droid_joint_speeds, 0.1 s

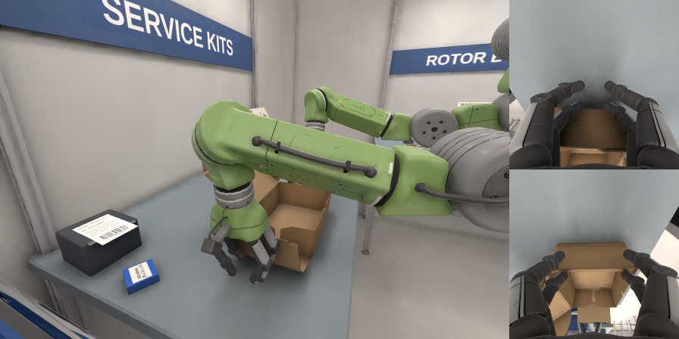R joints 3 -8 72 45 149 139 -48, 525 -132 946, 1 36 -93, -100 2 0, 85, tips 19 -50 147, 18 51 147, -18 51 146, -18 -51 147. L joints 10 7 58 39 140 135 -59, 559 240 907, -2 -18 -98, 100 -3 -1, 28, tips 19 22 147, 18 -22 146, -18 -23 146, -18 22 147. Torso joints 737. Base. Camera 400 555 1207, 39 -87 -31, -91 -40 -2

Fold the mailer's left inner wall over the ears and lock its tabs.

[0.00, 0.00, 0.00, 0.00, 0.00, 0.00, 0.00, 0.32, 0.000, 0.000, 0.000, 0.000, 0.000, 0.000, 0.000, 0.000, 0.000, 0.000, 0.000, 0.000, -0.05, -0.01, -0.18, 0.07, 0.15, -0.23, 0.17, 0.77, 0.000, 0.000, 0.000, 0.000, 0.000, 0.000, 0.000, 0.000, 0.000, 0.000, 0.000, 0.000, 0.001, 0.000, 0.000, 0.00]
